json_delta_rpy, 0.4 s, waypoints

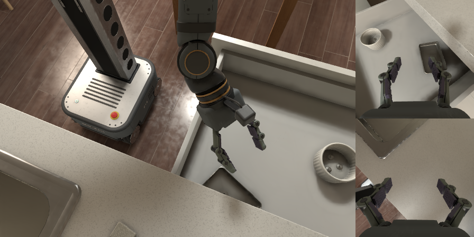R 521 -227 248, 30 31 -90, 74 -68 1, 106. L 284 722 113, 39 62 -68, 85 -53 0, 69. Camera 435 670 633, -31 -20 -93, -38 92 -7

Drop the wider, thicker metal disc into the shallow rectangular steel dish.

{"right": {"position": {"x": 0.1, "y": -0.1, "z": -0.1}}, "left": {"position": {"x": -12.9, "y": 2.7, "z": 8.8}, "rotation": {"roll": 0.6, "pitch": -0.8, "yaw": 2.2}, "grip": 1.00}}
